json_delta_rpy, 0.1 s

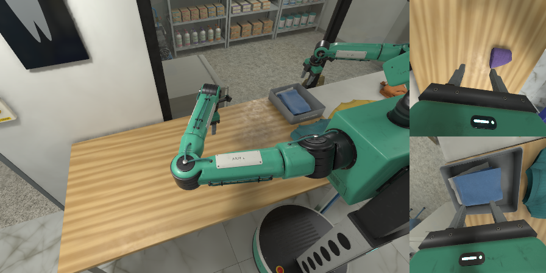R 697 -231 230, 16 0 -99, -99 -1 -16, 56. L 485 455 238, 0 -1 -100, -100 0 0, 60. Base. Camera -215 689 990, 64 -18 -74, -30 -95 -2

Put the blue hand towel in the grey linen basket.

{"right": {"position": {"x": -12.5, "y": -3.9, "z": 6.4}, "rotation": {"roll": -0.1, "pitch": 0.5, "yaw": -0.3}, "grip": 0.55}, "left": {"position": {"x": -2.6, "y": -1.8, "z": 4.0}, "rotation": {"roll": 0.0, "pitch": 0.0, "yaw": 0.3}, "grip": 0.57}}
